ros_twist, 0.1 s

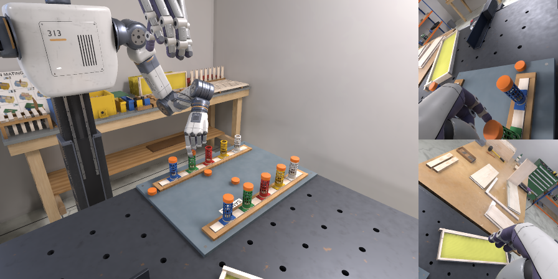R 633 30 1337, 0 0 -100, 100 0 0, 96, tips 15 -12 123, 21 106 124, 4 106 125, -13 107 122, -28 104 102. L 408 247 963, 2 -2 -100, -65 76 -3, 15, tips 14 -28 124, 15 -71 126, 7 -45 63, -10 -43 56, -22 -42 51. Base. Camera 1039 -214 1378, -69 59 -43, 65 76 1

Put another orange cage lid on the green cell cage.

right_twist: {linear: {x: 0.000, y: 0.000, z: 0.000}, angular: {x: 0.00, y: 0.00, z: 0.00}}
right_gripper: {position: 0.096}
right_thumb: {thumb_x: 0.000, thumb_y: 0.000, thumb_z: 0.000}
right_index: {index_x: 0.000, index_y: 0.000, index_z: 0.000}
right_middle: {middle_x: 0.000, middle_y: 0.000, middle_z: 0.000}
right_ring: {ring_x: 0.000, ring_y: 0.000, ring_z: 0.000}
right_little: {little_x: 0.000, little_y: 0.000, little_z: 0.000}
left_twist: {linear: {x: 0.020, y: 0.012, z: 0.058}, angular: {x: 0.00, y: 0.00, z: 0.09}}
left_gripper: {position: 0.030}
left_thumb: {thumb_x: 0.000, thumb_y: 0.000, thumb_z: 0.000}
left_index: {index_x: 0.000, index_y: 0.026, index_z: 0.000}
left_middle: {middle_x: 0.000, middle_y: 0.000, middle_z: 0.010}
left_ring: {ring_x: 0.000, ring_y: 0.000, ring_z: 0.000}
left_little: {little_x: 0.000, little_y: -0.010, little_z: -0.010}
cmd_vel: {linear: {x: 0.000, y: 0.000}, angular: {z: 0.00}}
